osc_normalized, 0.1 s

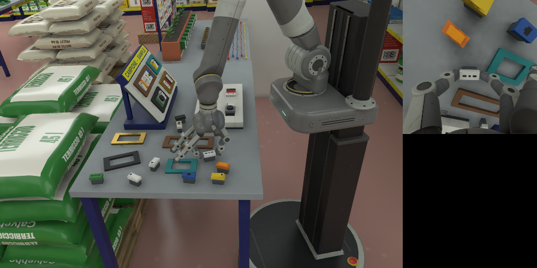R 425 47 38, 4 0 -100, 100 8 4, 43, tips 0 -35 176, 30 125 157, 0 31 179, -30 124 157. Base. Camera 567 1040 773, -10 -83 -55, -98 16 -7

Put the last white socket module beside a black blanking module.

[0.000, 0.000, 0.000, 0.000, 0.000, 0.000, 0.65, 0.000, 0.000, 0.000, 0.000, 0.000, 0.000, 0.000, -0.006, -0.006, 0.000, 0.000, 0.000, 0.000, 0.000, 0.000]
